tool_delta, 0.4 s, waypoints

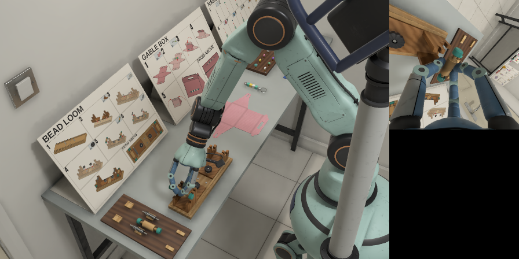R -46 965 712, -30 81 -50, -43 -59 -68, 12, tips 0 -28 152, 6 3 146, -7 3 146. Base. Camera 1070, 0 71 71, 100 0 0

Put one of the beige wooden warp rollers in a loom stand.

R503488514498501499488t500506498i496496497m505496497 B500500500
